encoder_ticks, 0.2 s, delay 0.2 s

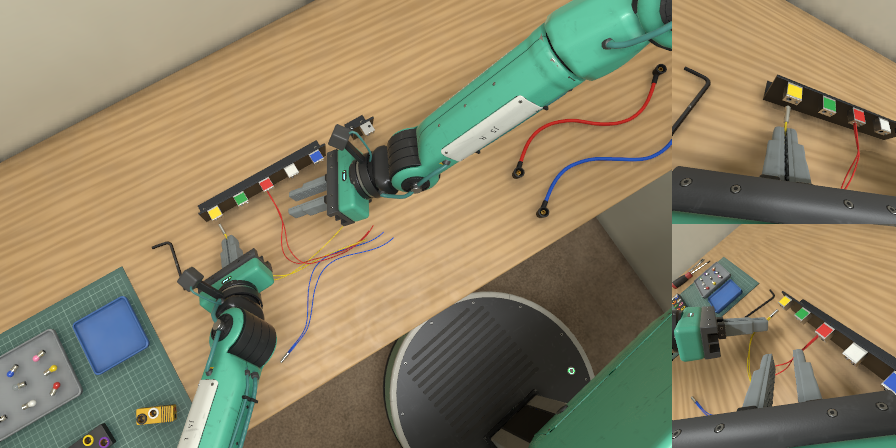R joints 118 -4 -145 100 -31 -22 1, 606 150 106, 41 72 -56, 74 -62 -26, 21. L joints 79 65 -103 115 29 -33 -98, 636 277 50, 72 -30 -62, -16 -95 28, 1. Torso joints 633. Camera 404 248 931, 16 -15 -98, -64 -77 1
3393,2004,402,3190,1699,1799,2056,21,2947,2786,880,3352,2380,1675,930,1,633

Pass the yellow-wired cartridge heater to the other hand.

3393,2004,402,3190,1699,1799,2056,21,2966,2781,868,3343,2416,1677,903,1,633
